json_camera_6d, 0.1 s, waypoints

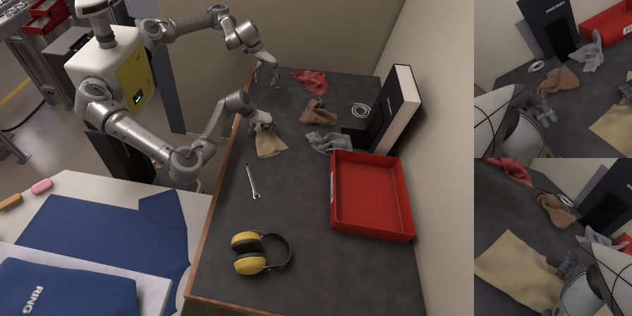R 111 -115 1229, 0 62 78, 99 -9 8, 29, tips 15 20 123, 17 83 125, 7 47 75, -10 44 66. L 130 -351 1259, -9 72 69, -99 -14 1, 54, tips 13 -16 134, 25 -86 135, 7 -86 135, -11 -86 132. Base. Camera 1820, -1 -62 -78
{"right": {"position": [0.111, -0.115, 1.229], "rotation": [-0.119, -0.776, 0.620, 0.993, -0.091, 0.076], "gripper": 0.029, "thumb": [0.015, 0.020, 0.123], "index": [0.017, 0.083, 0.125], "middle": [0.007, 0.047, 0.075], "ring": [-0.010, 0.044, 0.066]}, "left": {"position": [0.130, -0.351, 1.259], "rotation": [-0.107, 0.683, -0.722, -0.990, -0.141, 0.013], "gripper": 0.054, "thumb": [0.013, -0.016, 0.134], "index": [0.025, -0.086, 0.135], "middle": [0.007, -0.086, 0.135], "ring": [-0.011, -0.086, 0.132]}, "base": [0.000, 0.000, 0.000]}

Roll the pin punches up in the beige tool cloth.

{"right": {"position": [0.111, -0.114, 1.230], "rotation": [-0.119, -0.776, 0.620, 0.993, -0.091, 0.076], "gripper": 0.014, "thumb": [0.015, 0.025, 0.122], "index": [0.018, 0.076, 0.123], "middle": [0.007, 0.048, 0.074], "ring": [-0.011, 0.044, 0.066]}, "left": {"position": [0.130, -0.351, 1.259], "rotation": [-0.104, 0.684, -0.722, -0.990, -0.143, 0.007], "gripper": 0.054, "thumb": [0.013, -0.016, 0.134], "index": [0.025, -0.085, 0.135], "middle": [0.007, -0.085, 0.135], "ring": [-0.011, -0.086, 0.132]}, "base": [0.000, 0.000, 0.000]}
